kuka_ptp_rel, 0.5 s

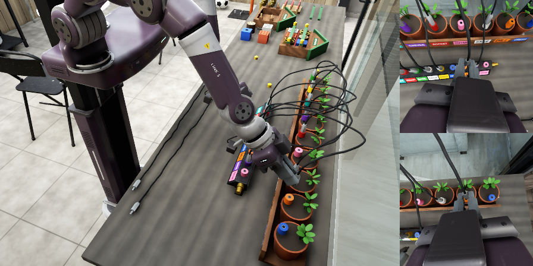R joints 11 41 40 63 -58 -10 43, 658 -273 198, 67 1 -74, 9 -99 6, 13. L joints -38 44 29 88 43 -26 -22, 520 -85 167, 66 -13 -74, -24 -97 -4, 13. Torso joints 888. Base. Camera 612 -743 742, -27 67 -69, 93 37 0

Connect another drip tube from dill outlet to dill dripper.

R: PTP_REL {A1 0.06, A2 1.13, A3 11.76, A4 -12.55, A5 10.77, A6 -2.31, A7 -6.89}
R: GRIP(0.0)
L: PTP_REL {A1 -0.32, A2 9.42, A3 3.68, A4 -8.57, A5 -5.73, A6 -6.14, A7 10.11}
L: GRIP(0.0)
